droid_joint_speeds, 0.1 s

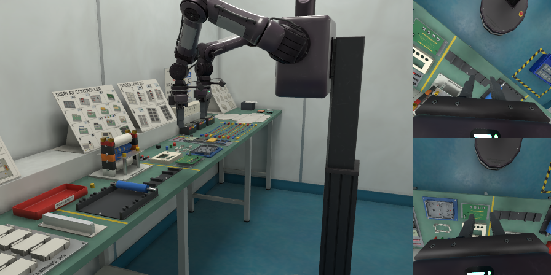R joints 104 28 -113 93 -73 11 144, 508 -129 250, 0 0 -100, -17 98 0, 34. L joints 118 18 -133 96 -54 23 -160, 508 110 250, 0 1 -100, -57 82 1, 34. Torso joints 852. Base. Camera -152 1396 525, 38 -90 -22, -92 -39 -1

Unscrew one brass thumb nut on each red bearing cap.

[0.00, 0.01, 0.00, 0.02, 0.00, -0.01, 0.01, 0.69, 0.01, 0.01, 0.00, 0.02, 0.00, -0.01, 0.01, 0.69, 0.000, 0.202, 0.071, 0.01]
